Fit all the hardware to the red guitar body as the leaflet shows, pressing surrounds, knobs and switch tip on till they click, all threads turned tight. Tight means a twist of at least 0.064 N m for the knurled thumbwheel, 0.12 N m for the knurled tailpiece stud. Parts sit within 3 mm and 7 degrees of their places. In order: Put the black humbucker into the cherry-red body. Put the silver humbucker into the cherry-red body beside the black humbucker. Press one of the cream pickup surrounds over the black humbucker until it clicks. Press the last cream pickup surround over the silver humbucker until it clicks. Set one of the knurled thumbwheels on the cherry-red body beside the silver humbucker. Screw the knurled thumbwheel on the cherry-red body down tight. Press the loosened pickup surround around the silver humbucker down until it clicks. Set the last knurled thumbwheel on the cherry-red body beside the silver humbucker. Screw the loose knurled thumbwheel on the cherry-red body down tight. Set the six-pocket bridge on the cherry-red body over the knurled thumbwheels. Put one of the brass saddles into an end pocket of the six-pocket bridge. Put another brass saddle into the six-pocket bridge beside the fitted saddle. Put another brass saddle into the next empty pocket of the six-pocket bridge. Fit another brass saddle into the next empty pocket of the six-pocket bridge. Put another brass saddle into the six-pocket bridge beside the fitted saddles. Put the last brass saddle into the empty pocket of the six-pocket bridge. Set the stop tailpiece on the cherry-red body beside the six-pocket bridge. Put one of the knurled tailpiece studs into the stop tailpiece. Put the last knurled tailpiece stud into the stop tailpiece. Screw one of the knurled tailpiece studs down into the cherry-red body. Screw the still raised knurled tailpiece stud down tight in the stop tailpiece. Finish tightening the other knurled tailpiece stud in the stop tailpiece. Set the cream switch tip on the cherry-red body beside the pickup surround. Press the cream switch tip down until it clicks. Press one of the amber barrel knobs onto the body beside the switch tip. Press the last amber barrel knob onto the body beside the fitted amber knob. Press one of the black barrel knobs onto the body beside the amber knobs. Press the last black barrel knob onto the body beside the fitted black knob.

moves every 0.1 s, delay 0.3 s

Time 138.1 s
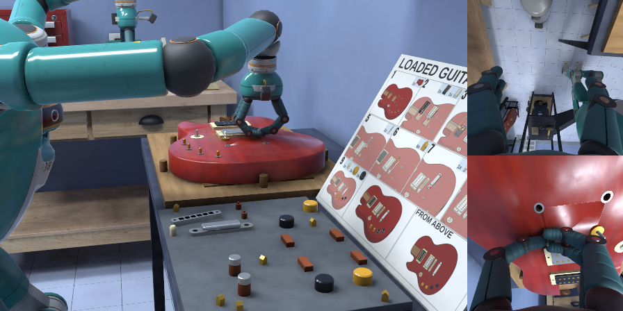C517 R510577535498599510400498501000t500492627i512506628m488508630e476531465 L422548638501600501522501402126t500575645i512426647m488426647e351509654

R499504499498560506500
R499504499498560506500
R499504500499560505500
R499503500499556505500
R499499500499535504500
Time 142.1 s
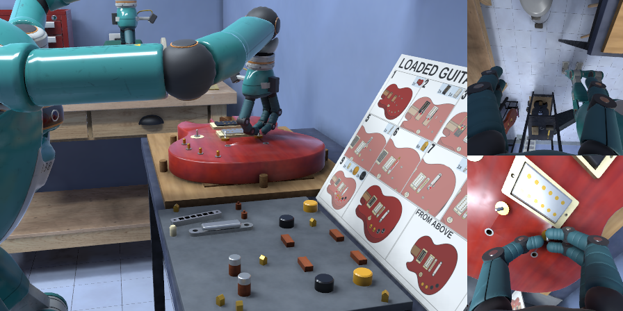C517 R508575535498599511566493575003t500489629i512509630m488510630e476532464 L422548638501600501522501402126t500575645i512426647m488426647e351509654

R500505502498557505500
R500504502499559506500i500501501
R500504502499560505500i500502501m500501503
R500504502499560505500t500502500i500502502
R501504502499560506500i500503502m500502504
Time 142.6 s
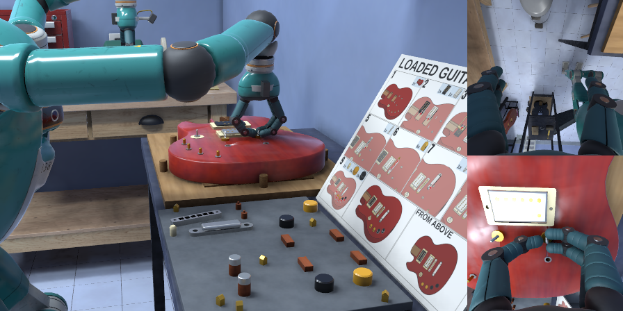C517 R508577535498599510599500517003t500488630i512508630m488509629e476533464 L422548638501600501522501402126t500575645i512426647m488426647e351509654

R501504501499560506500
R502504501499560505500t500502499m500503504
R502505501498560505500i500503502m500503504
R503505501499560506500m500503504
R503505500499560506500i500503503m500503504
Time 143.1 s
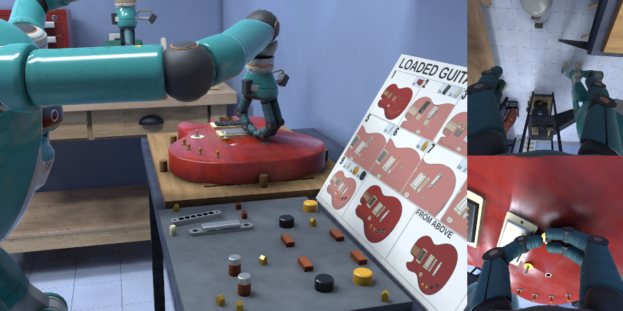C517 R508577536498599510559509420003t500489631i512508630m488508629e476533465 L422548638501600501522501402126t500575645i512426647m488426647e351509654

R503505499498560505500t500502499
R503506499498560505500t500502498e500498500
R502506498499560506500i500504503m500503503
R502506498499560506500
R501506497498560506500t500502498
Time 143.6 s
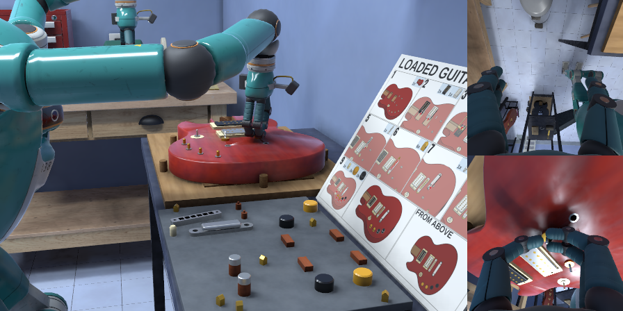C517 R509577536498599510454508412003t500489630i512509630m488509631e476532466 L421548638501600501522501402126t500575645i512426647m488426647e351509654

R501506497498559505500m500503502
R500506497498560505500
R499506497499560506500
R499506498499560506500
R498505498498560506500
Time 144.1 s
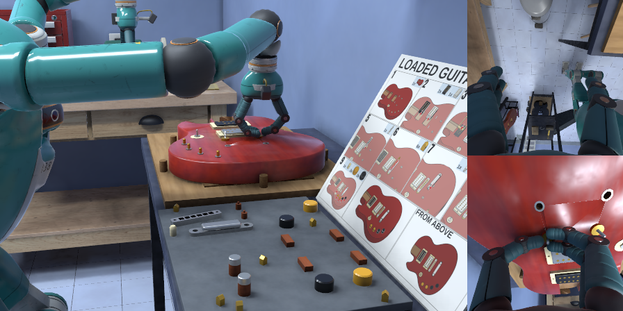C517 R510577535498599510400498502003t500490629i512509630m488510631e476531465 L422548638501600501522501402126t500575645i512426647m488426647e351509654

R498505499498559506500
R498505499498559506500
R498505500499560505500m500502502
R498504500499556505500t500501500
R499500501499535503500i500503503
